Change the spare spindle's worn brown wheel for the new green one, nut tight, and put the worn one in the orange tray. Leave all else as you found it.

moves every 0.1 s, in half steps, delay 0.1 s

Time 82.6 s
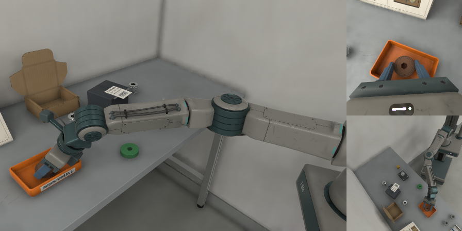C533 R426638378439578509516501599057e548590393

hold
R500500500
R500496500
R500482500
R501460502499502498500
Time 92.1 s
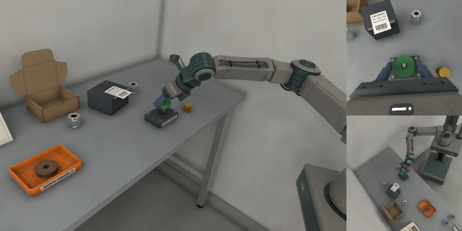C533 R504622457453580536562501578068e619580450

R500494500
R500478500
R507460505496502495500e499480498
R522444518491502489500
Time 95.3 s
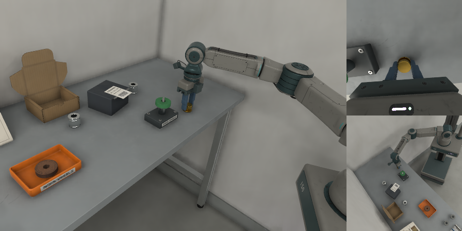C533 R531639478500600500566500575034e613583449

hold
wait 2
R500482500500498500500
R500462500500494500500
R500428500500490500500e497464497
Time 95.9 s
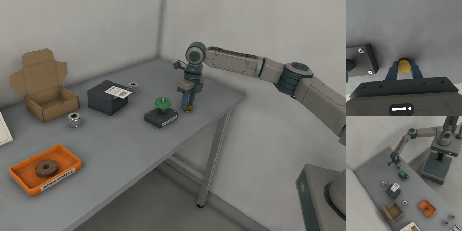C533 R531638478500600500566500575034e614583449

R499404498500486500500e491454495
R492390494500482500500e484442490
R480394482500478500500e473446486
R454418463500476500500e455460480
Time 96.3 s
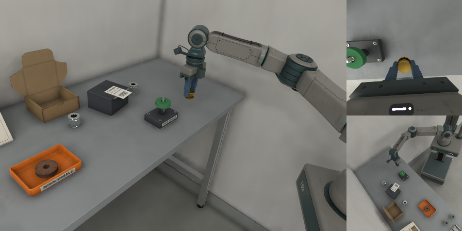C533 R530620478500600500558500581034e612574448

R430450443500476500500e436474475
R414480431502476499500e429488470
R413494429502478499500e426496467
R421504435500480500500e432500468
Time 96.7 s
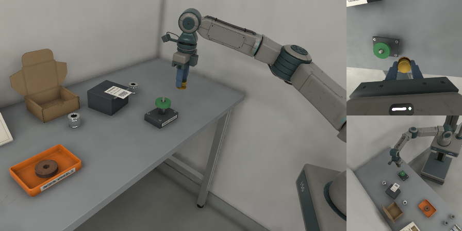C533 R518609468500600500543500590034e601568443

R434510445500482500500e443506472
R459520466500488500500
R484528487
R499522498498498501500
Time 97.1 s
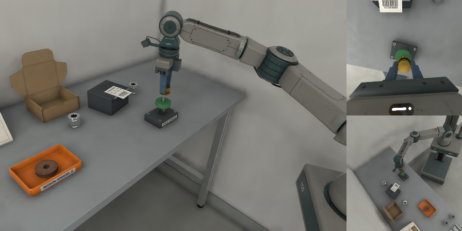C533 R505611457500600500532499595034e589569437

hold
hold
hold
hold
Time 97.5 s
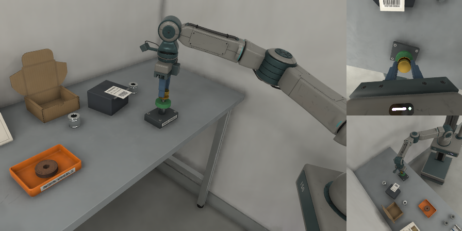C533 R504614457500600500531500595034e589570438

R500500500
R502504499
R502510499
R501510502
R501510502
R500510500
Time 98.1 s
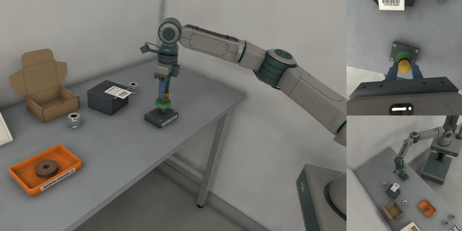C533 R505615457500600500531500595034e589571438

R502510499
R500510500
R500512500
R500498500
